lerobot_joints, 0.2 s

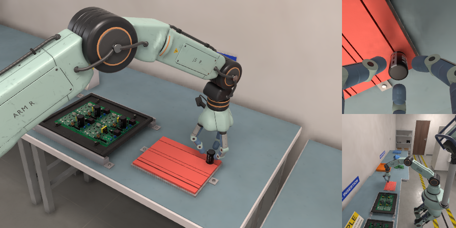R joints 21 50 63 3 60 37, 587 -230 59, 0 0 -100, 50 -86 0, 36, tips 0 -26 146, 23 13 147, -22 13 146. Torso joints 274. Base. Camera -161 -539 682, 72 44 -54, 54 -84 4
{"j1.pos": 20.9, "j2.pos": 49.8, "j3.pos": 62.7, "j4.pos": 3.3, "j5.pos": 59.9, "j6.pos": 37.4, "grip.pos": 25, "thumb_x.pos": 0.0, "thumb_y.pos": -25.6, "thumb_z.pos": 146.3, "index_x.pos": 22.7, "index_y.pos": 12.8, "index_z.pos": 146.7, "middle_x.pos": -22.4, "middle_y.pos": 13.2, "middle_z.pos": 146.2, "t1.pos": 274.1, "forward.pos": 0.0, "left.pos": 0.0, "turn_left.pos": 0.0}

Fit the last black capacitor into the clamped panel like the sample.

{"j1.pos": 20.8, "j2.pos": 50.3, "j3.pos": 63.0, "j4.pos": 3.3, "j5.pos": 59.1, "j6.pos": 37.0, "grip.pos": 25, "thumb_x.pos": 0.0, "thumb_y.pos": -25.7, "thumb_z.pos": 146.2, "index_x.pos": 22.8, "index_y.pos": 12.7, "index_z.pos": 146.7, "middle_x.pos": -22.5, "middle_y.pos": 13.2, "middle_z.pos": 146.1, "t1.pos": 274.1, "forward.pos": 0.0, "left.pos": 0.0, "turn_left.pos": 0.0}
